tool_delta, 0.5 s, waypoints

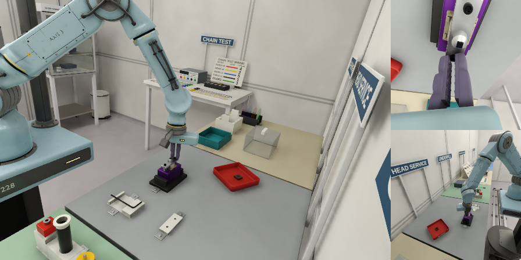R -32 404 713, 1 100 0, -100 1 9, 6. Camera 498, 4 39 92, 99 -10 0

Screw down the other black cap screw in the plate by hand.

R497499500500500627494
